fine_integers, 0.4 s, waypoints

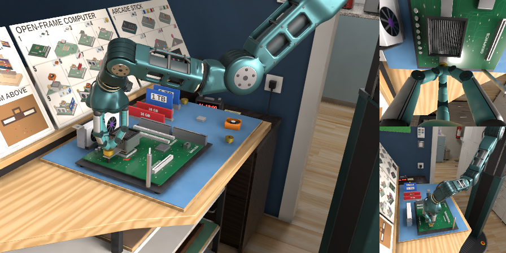R 598 21 89, -1 0 -100, -56 83 1, 0, tips 0 -7 153, 6 3 153, -6 3 153. Base. Camera 478 946 563, -8 -91 -41, -100 5 7
59783,2107,8873,9143,-30000,-102,0,0,-693,15267,588,340,15282,-593,343,15274,0,0,0

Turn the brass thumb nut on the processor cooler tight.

59822,1982,8703,20247,-24018,-78,0,0,-368,15049,72,31,14970,-77,33,14960,15,0,5
